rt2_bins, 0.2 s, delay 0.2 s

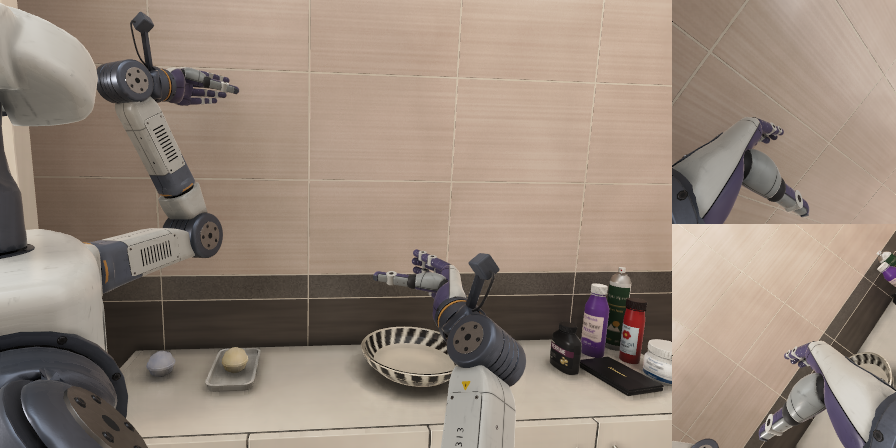R 585 -7 322, -16 98 14, 98 14 12, 96, tips 15 -12 123, 21 106 124, 4 106 125, -13 107 122, -28 104 102. L 454 391 660, 97 -22 -8, -23 -93 -29, 96, tips 15 12 123, 21 -106 124, 4 -106 125, -13 -107 122, -28 -104 102. Camera 84 -445 488, 62 77 -14, 78 -63 1

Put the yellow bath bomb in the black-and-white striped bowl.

0 123 142 122 122 125 129 0 128 128 128 128 128 128 128 128 128 128 128 128 128 128 128 127 129 128 128 128 128 0 128 128 128 128 128 128 128 128 128 128 128 128 128 128 128
